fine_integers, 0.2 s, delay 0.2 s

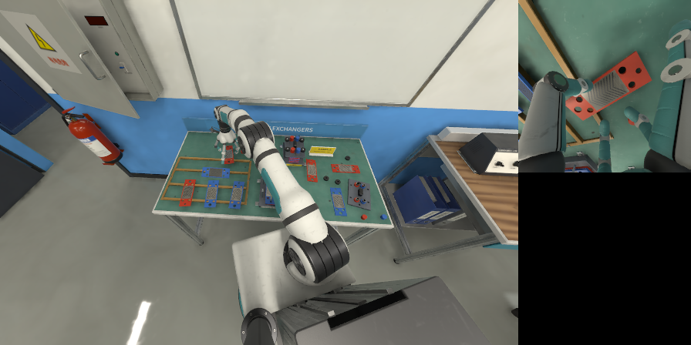R 753 149 45, -9 4 -100, -12 -99 -2, 67, tips 0 -41 144, 113 -37 129, 25 34 144, -24 34 144, -113 -37 129. Base. Camera 14 168 828, 55 -16 -82, -27 -96 0
75278,14907,4527,-31029,1900,1418,6724,0,-4150,14411,11266,-3654,12891,2471,3396,14421,-2428,3350,14403,-11315,-3699,12882,0,0,0

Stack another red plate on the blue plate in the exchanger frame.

75486,15030,2318,-31029,1900,1420,6707,0,-4201,14494,11228,-3654,12930,2407,3363,14410,-2425,3343,14362,-11304,-3705,12891,-27,-22,-1
